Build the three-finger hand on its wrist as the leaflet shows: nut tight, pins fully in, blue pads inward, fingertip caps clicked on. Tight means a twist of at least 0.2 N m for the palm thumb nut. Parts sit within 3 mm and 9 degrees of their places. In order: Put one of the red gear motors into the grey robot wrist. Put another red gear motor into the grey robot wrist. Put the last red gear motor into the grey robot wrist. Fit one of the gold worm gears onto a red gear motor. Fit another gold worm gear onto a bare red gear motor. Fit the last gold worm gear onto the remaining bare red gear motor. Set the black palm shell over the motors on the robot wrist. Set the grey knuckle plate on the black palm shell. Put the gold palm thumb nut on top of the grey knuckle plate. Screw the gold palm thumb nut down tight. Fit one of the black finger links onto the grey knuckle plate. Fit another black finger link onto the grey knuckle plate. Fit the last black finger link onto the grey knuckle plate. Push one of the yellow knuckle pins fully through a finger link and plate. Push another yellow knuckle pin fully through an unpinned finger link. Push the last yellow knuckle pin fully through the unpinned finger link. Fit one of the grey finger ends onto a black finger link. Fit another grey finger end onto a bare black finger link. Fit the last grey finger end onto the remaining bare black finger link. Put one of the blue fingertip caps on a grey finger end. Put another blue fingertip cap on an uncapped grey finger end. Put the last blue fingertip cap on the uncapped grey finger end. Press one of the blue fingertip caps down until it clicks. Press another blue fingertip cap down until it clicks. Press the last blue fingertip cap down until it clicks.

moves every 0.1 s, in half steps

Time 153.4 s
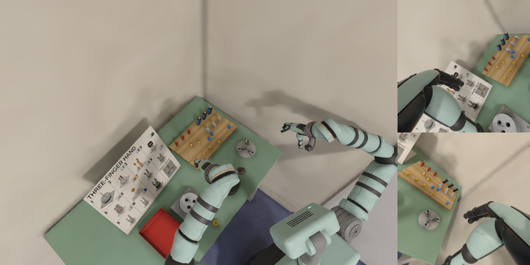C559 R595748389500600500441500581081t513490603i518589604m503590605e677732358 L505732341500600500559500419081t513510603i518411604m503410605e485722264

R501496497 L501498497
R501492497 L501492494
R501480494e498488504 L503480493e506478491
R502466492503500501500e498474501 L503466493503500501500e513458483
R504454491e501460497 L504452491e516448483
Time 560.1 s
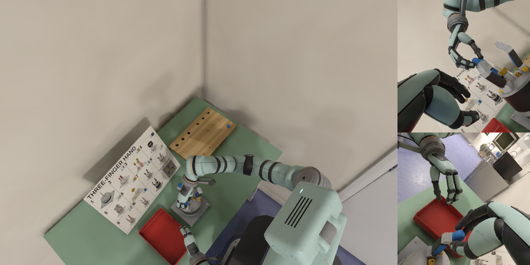C559 R485778329505600499436502423019t513524604i520555605m506556605e553773370 L484790302464572560538570439024t513479604i518442605m504442605e471757199

hold
hold
hold
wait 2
R502490499e494500494
R502484499
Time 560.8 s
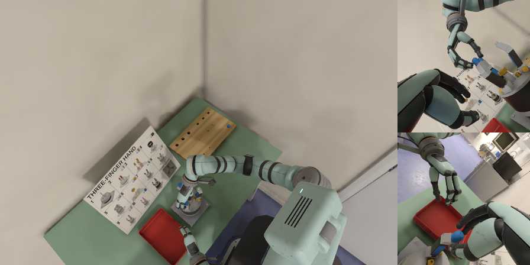C559 R485777329505600499436502423024t512521604i520558605m506558605e552773369 L484790302464572560538570439024t513479604i518442605m504442605e471757199

R503476501
R504470502
R510468515
R517468532500502500500t500498500i500501500m500502501
R527480554500510500500
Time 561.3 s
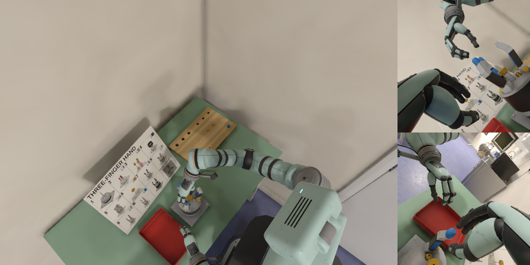C559 R487769334505600499435502424026t512520604i520559605m506559605e552768374 L484790302464572560538570439024t513479604i518442605m504442605e471757199

R534492573500518500500e547506537
R539504586500524500500e559516534
R544512593500526500500e568516533
R544518593500528500500e572518528
R543520591501528502500e570518522
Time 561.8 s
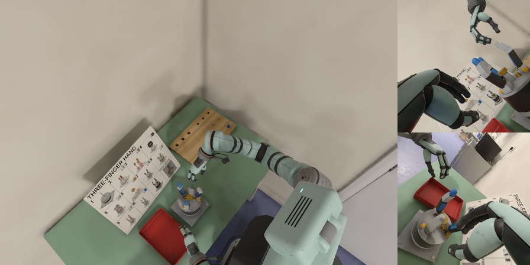C559 R498773358503600497418501442027t512519604i520559605m506560606e569771384 L484790302464572560538570439024t513479604i518442605m504442605e471757199

R541522592503530501500e569518516
R541524592502532499500e565518509
R543526591502532499500e560518502
R542528590503532501500e557518497
R542528590503534501500e551518494
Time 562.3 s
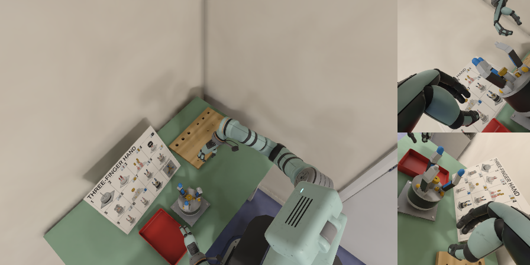C559 R509780384502600497405501470027t512519604i520559605m506560606e587777386 L484790302464572560538570439024t513479604i518442605m504442605e471757199

R542530590503534501500e545518493
R540532591503534501500e539516490
R540532591503534501500e532514487
R540532588503532501500e525514487
R539532586503532501500e520512490
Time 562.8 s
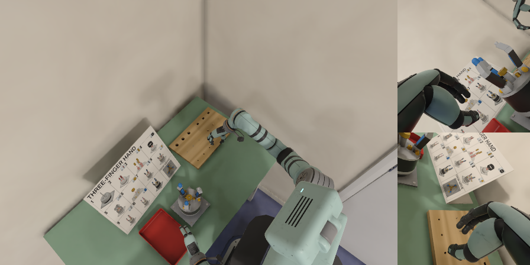C559 R520790410500600498400500501027t512519604i520559605m506560606e598781383 L484790302464572560538570439024t513479604i518442605m504442605e471757199

R539534586502532499500e515510490
R540536588503532498500e509508492
R539538586504532500500
R538538587503530501500
R537538586503528501500
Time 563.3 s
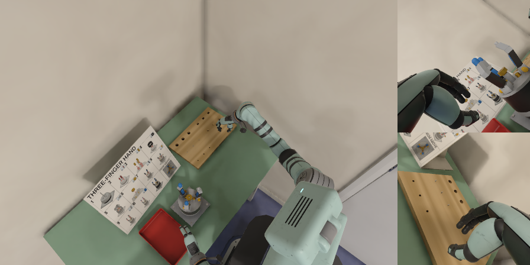C559 R531800434500600498405500530028t512519604i520559605m506560606e601782382 L484790302464572560538570439024t513479604i518442605m504442605e471757199

R537540583504526500500
R535540575504520500500
R528538565502516499500
R521534546
R512530528
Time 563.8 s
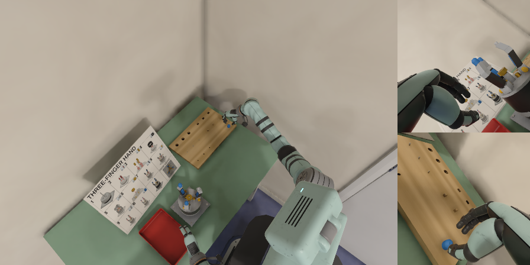C559 R539811452500600499410500543028t512519604i520559605m506560606e600779385 L484790302464572560538570439024t513479604i518442605m504442605e471757199

R506522513
R501514502
R501508497
R501504497
hold
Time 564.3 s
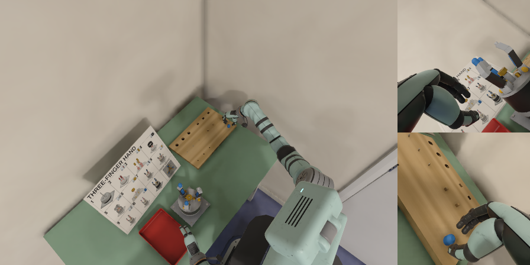C559 R539815453500600500410500543028t512519604i520559605m506560606e599780384 L484790302464572560538570439024t513479604i518442605m504442605e471757199

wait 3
R501496497
R499494494e492506495
Re492506495
hold
hold
